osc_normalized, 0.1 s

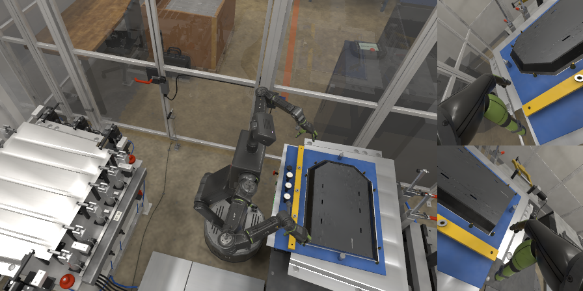R 349 -354 327, -1 -1 -100, 100 1 -1, 96, tips 15 -12 123, 24 105 124, 6 106 125, -10 40 66, -21 39 60. L 348 360 327, 0 0 -100, -100 0 0, 96, tips 15 12 123, 24 -104 125, 6 -106 125, -10 -40 66, -21 -39 60. Base. Camera 58 -1062 1865, -13 61 -78, 97 25 3

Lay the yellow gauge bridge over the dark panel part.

[0.003, 0.001, -0.011, 0.000, 0.000, 0.000, -1.00, 0.000, 0.010, 0.002, 0.000, -0.013, 0.003, 0.001, -0.011, 0.001, 0.000, 0.000, 0.000, 0.000, 0.000, 0.000, 0.003, 0.001, -0.012, 0.000, 0.000, 0.000, -1.00, 0.000, -0.010, 0.002, 0.003, 0.014, 0.005, 0.000, 0.009, 0.000, 0.000, 0.000, 0.000, 0.000, 0.000, 0.000, 0.000, 0.000, 0.000]
